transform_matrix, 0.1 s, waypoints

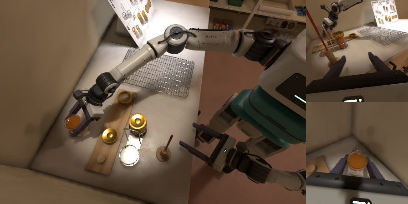R 733 -576 975, 74 -16 -65, -22 -98 -1, 68. L 401 -212 967, 11 -92 -37, -99 -12 0, 92. Base. Camera 671 -190 1621, -36 -32 -88, -71 70 4
right matrix: 0.633 -0.221 0.742 0.733 -0.148 -0.975 -0.164 -0.576 0.759 -0.006 -0.650 0.975; gripper: 0.068
left matrix: 0.044 -0.993 0.109 0.401 -0.372 -0.117 -0.921 -0.212 0.927 0.000 -0.375 0.967; gripper: 0.092
base: 0.000 0.000 0.000

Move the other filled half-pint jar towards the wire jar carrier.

right matrix: 0.636 -0.220 0.740 0.733 -0.148 -0.976 -0.163 -0.576 0.758 -0.006 -0.653 0.977; gripper: 0.058
left matrix: 0.043 -0.993 0.108 0.401 -0.371 -0.116 -0.921 -0.212 0.928 -0.001 -0.374 0.968
